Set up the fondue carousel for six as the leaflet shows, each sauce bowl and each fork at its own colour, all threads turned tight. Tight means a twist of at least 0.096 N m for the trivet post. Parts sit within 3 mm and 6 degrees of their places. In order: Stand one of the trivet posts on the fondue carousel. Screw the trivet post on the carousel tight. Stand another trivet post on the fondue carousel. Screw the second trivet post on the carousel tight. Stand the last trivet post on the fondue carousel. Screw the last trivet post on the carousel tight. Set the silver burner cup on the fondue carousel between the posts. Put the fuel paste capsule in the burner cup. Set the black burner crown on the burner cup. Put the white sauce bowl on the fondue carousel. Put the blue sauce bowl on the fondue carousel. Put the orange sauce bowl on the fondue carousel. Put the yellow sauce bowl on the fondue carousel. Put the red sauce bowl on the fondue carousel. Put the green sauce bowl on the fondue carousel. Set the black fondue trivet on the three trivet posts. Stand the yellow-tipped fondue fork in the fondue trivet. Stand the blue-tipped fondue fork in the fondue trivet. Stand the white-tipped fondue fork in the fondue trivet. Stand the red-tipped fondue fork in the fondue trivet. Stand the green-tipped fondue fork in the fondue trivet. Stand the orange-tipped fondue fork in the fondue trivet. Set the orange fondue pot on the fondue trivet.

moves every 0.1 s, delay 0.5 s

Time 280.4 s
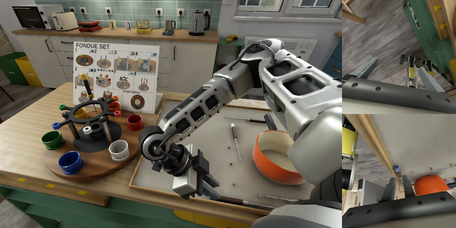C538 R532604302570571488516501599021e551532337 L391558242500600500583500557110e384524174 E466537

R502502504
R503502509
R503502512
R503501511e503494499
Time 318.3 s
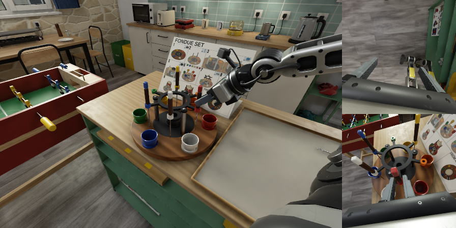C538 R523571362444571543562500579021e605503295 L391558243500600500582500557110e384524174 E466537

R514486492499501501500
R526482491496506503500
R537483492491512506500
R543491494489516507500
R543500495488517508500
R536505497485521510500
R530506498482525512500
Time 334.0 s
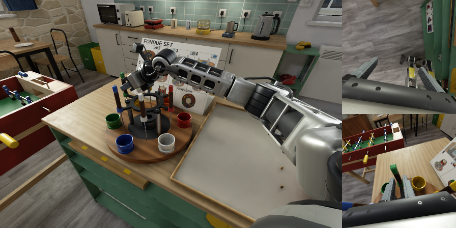C538 R456571387428557540549500587021e559553333 L391559243500600500582500557110e384525174 E466537

R514488493501499499500
R523479491503495497500
R530471490505490494500
R538467489508485491500
R544468488509482489500
R550474487510480487500
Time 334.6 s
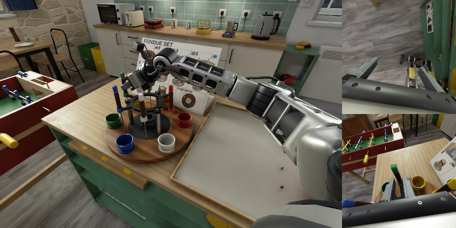C538 R459569386429558540548499588021e562552333 L391559243500600500583500557110e384525174 E466537

R553483486511479486500
R555497486511479487500
R555512486511479487500
R551527487511478486500
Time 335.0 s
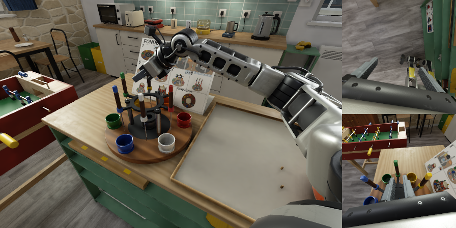C538 R475556381429562532529485594021e574544330 L391559243500600500583500557110e384525174 E466537

R545536489511478486500
R538539491510481488500
R531537493508484490500
R522528495505488492500
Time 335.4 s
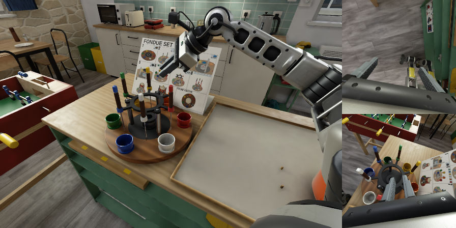C538 R498554375434571522495466594021e589539322 L391559243500600500583500557110e384525174 E466537

R514519497503493495500
R506510498502497498500
R502503499501499499500
hold
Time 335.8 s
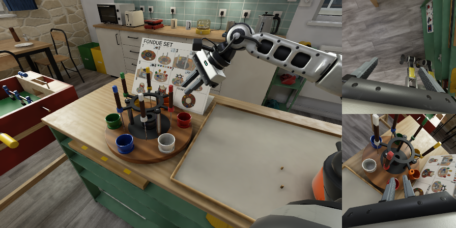C538 R516571371443580515460456581021e599536314 L391559243500600500582500557110e384525174 E466537

hold
hold
R500500500
B500500497
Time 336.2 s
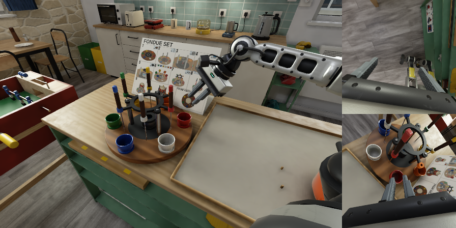C538 R519575370445582515455456578021e601535312 L391559243500600500582500557110e384525174 E466537

B500500488
B500500475
R501500500 B500500462
L500500501 B500500451
R501500500 B500500441
L501500501 B500500433
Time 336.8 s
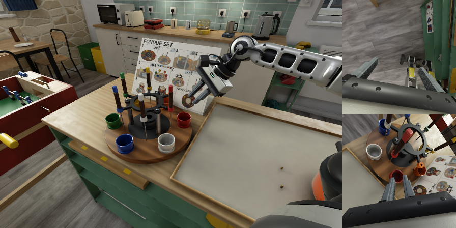C538 R519575370445582515455456578021e601535312 L391559243500600500583500556110e384525174 E466537

R501501500 B500500428
B500500425
R501500500 L500500500 B500500424
B500500426
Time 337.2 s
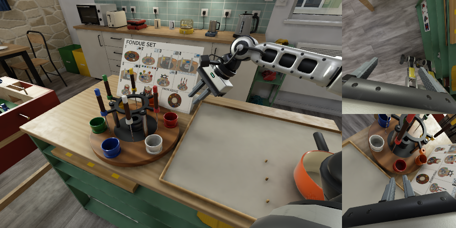C538 R519575370445582515455456578021e603535309 L391559243500600500583500556110e382525177 E466537

B500500431
B500500438
R499500500 B500500447
B500500457
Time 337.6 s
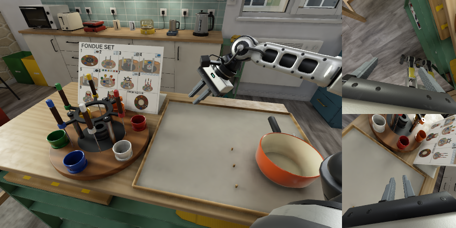C538 R519575370444582515455456578021e604535309 L391559243500600500582500557110e382525178 E466537

R499500500 L499500499 B500500469
R499500500 B500500482
hold
R498500500 L500500499
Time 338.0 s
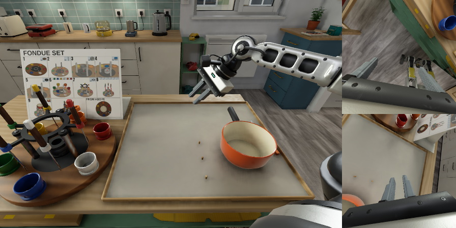C538 R519575370444582515455456578021e603535310 L391559243500600500582500557110e383525177 E466537

hold
hold
hold
R508496498502497498500
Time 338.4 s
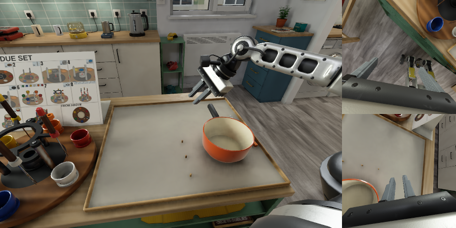C538 R519575370444582515455456578021e601535312 L391559243500600500583500556110e383525174 E466537

R517493496503494496500
R530495493504492495500
R539501492505490494500
R541506491509484490500
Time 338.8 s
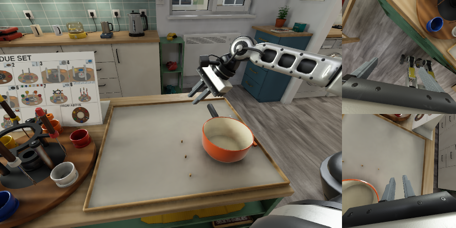C538 R519575370445582515455456578021e601535312 L391559243500600500582500557110e384525174 E466537

R540510492512478486500
R543514492513475484500
R548518490513475484500
R552520489513476485500
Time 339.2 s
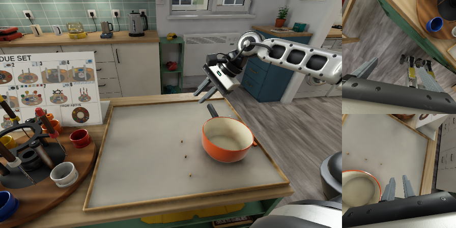C538 R530573368449585514444455569021e606530306 L391559243500600500582500557110e384525174 E466537

R553521490512476485500
R549520492512476485500
R542519493512477486500
R533524494508485490500
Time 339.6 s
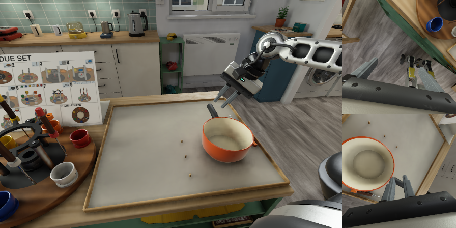C538 R547578364461591515418459541021e611523296 L391559243500600500582500557110e384525174 E466537

R523529495503494496500e502502495
R512526499501499499500
R502519502
R498510502
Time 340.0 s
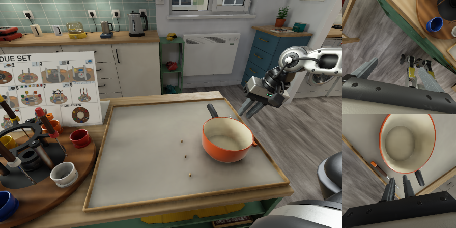C538 R568587360476595521403475502021e614516286 L391559243500600500582500557110e384525174 E466537

hold
hold
R500500500
hold
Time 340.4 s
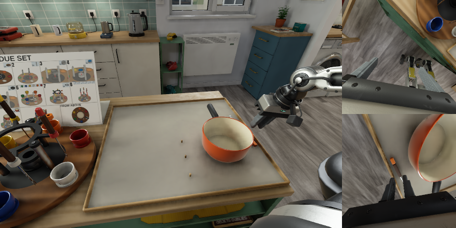C538 R576598359479595524402481491021e614517285 L391559243500600500583500557110e383525174 E466537

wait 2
R498508502
R497516505
R496520506
R496520506
R497516505
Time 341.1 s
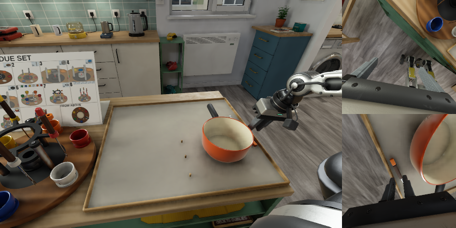C538 R576599360479595524402481492021e614517286 L391559243500600500583500557110e384525174 E466537

R497511503500501500500
R498506501
hold
hold
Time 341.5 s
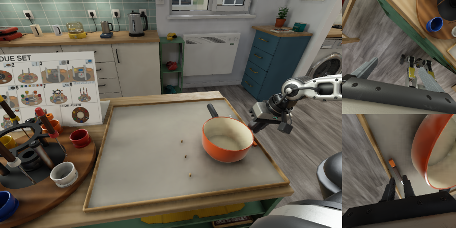C538 R575607362479595524402481492021e613520291 L391559243500600500583500557110e384525174 E466537

R500500500500500500479
hold
hold
hold
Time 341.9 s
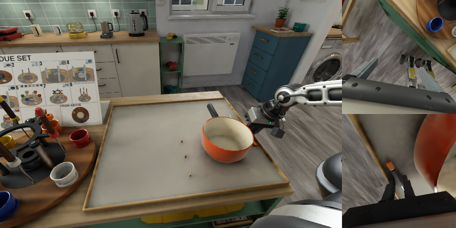C538 R574610363479595524402481493021e612522293 L391559243500600500583500557110e384525174 E466537

hold
hold
R501490500
R501480500499501501500
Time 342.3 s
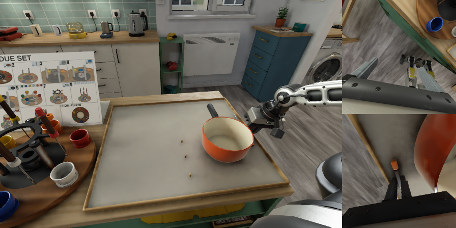C538 R574610363479595524402481493011e612522293 L391559243500600500582500557110e384525174 E466537

R500473501497508507500
R499471502493515515500
R500463503491520520500
R501457504490523523500
R501457504489524524500
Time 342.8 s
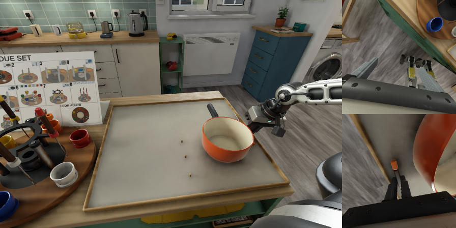C538 R574606363479595524402480493011e612520291 L391559243500600500582500557110e384525174 E466537

R500460504489524524500e505503486
R499467503489524523500
R499473503489524523500
R499475504490524524500
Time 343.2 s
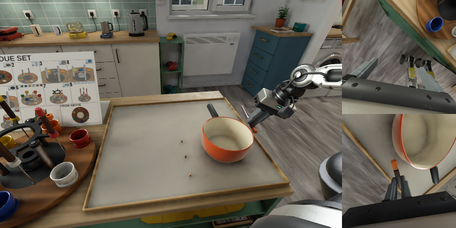C538 R574590364460589521413456524011e614519286 L391559243500600500582500557110e384525174 E466537

R500474505490524524500
R500472504489524523500
R501470504489524523500
R502468505490524523500
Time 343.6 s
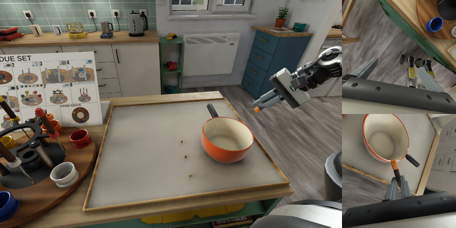C538 R574576365440575526448438559011e616520281 L391559243500600500583500557110e384525174 E466537

R502467505490524524500
R503466506489524524500
R504466506489524523500
R504466505490524523500
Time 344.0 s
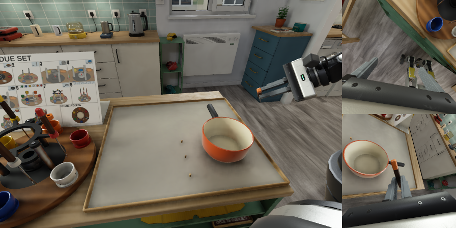C538 R574563367428557540496439579011e617519274 L391559243500600500582500557110e384525174 E466537

R504467505490524523500
R504470505490522522500
R504474504491520519500
R504480503494515514500
